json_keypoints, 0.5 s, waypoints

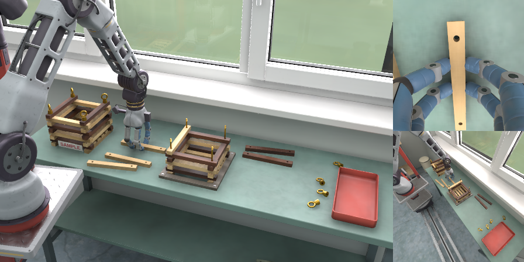R 524 444 736, 0 1 -100, 20 98 1, 13, tips 18 -15 146, 18 14 146, -18 15 146, -18 -15 146. Base. Camera 932 -828 1584, -13 85 -52, 99 16 0
{"arm": {"points": [524.3, 442.9, 855.5, 521.1, 427.6, 735.4, 527.8, 460.0, 735.7], "thumb": [18.2, -15.1, 146.0], "index": [18.4, 14.1, 146.0], "middle": [-18.4, 14.6, 146.1], "ring": [-18.4, -14.6, 146.0]}, "base": [0.0, 0.0, 0.000]}

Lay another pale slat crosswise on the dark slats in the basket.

{"arm": {"points": [524.3, 442.9, 862.8, 522.5, 434.0, 742.7, 526.5, 453.6, 742.9], "thumb": [18.3, 2.8, 137.6], "index": [18.4, -11.4, 133.7], "middle": [-18.4, -11.0, 133.7], "ring": [-18.4, 11.2, 133.6]}, "base": [0.2, -0.1, 0.000]}
